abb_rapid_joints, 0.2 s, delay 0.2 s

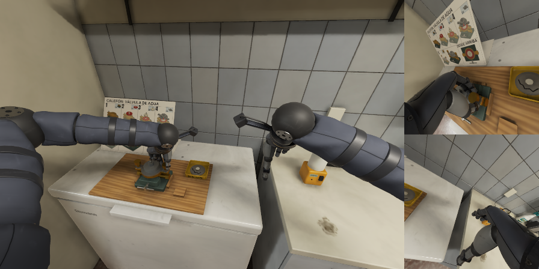R joints 91 17 -74 98 -124 98 -106, 561 4 222, 0 0 -100, 100 0 0, 96, tips 15 -12 123, 21 106 124, 4 106 125, -13 107 122, -28 104 102. L joints 117 59 -126 112 63 -86 111, 524 371 115, -1 0 -100, -55 -84 1, 19, tips 16 -28 124, 24 -62 125, 7 -63 125, -9 -40 59, -21 -40 54. Torso joints 670. Base. Camera 133 36 554, 78 35 -52, 40 -92 0
T_ROB_R: MoveAbsJ [91.0,16.8,-74.1,97.5,-123.7,97.6,-106.4], vmax, fine, tool0;
T_ROB_R: g_MoveTo 96.0;
T_ROB_R: Set_thumb [14.9,-12.0,123.1];
T_ROB_R: Set_index [21.1,105.6,124.2];
T_ROB_R: Set_middle [3.9,106.3,125.3];
T_ROB_R: Set_ring [-12.6,106.7,121.6];
T_ROB_R: Set_little [-28.2,104.4,102.2];
T_ROB_L: MoveAbsJ [117.0,58.9,-125.7,111.9,63.2,-85.8,110.7], vmax, fine, tool0;
T_ROB_L: g_MoveTo 19.5;
T_ROB_L: Set_thumb [16.4,-28.3,124.5];
T_ROB_L: Set_index [24.0,-62.5,125.4];
T_ROB_L: Set_middle [6.6,-63.1,125.2];
T_ROB_L: Set_ring [-9.5,-40.5,59.3];
T_ROB_L: Set_little [-21.1,-40.0,53.8];
Set_torso [669.6];
Set_base [0.0,0.0,0.0];

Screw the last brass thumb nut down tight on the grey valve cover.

T_ROB_R: MoveAbsJ [91.0,16.7,-74.1,97.5,-123.7,97.6,-106.4], vmax, fine, tool0;
T_ROB_L: MoveAbsJ [115.3,75.6,-120.5,114.8,62.9,-59.0,56.4], vmax, fine, tool0;
T_ROB_L: g_MoveTo 4.6;
T_ROB_L: Set_thumb [15.5,-46.2,119.5];
T_ROB_L: Set_index [22.7,-54.8,123.3];
T_ROB_L: Set_middle [6.3,-55.4,122.3];
T_ROB_L: Set_ring [-10.4,-41.5,56.7];
T_ROB_L: Set_little [-21.0,-40.8,52.6];
Set_base [-0.1,0.0,0.0];
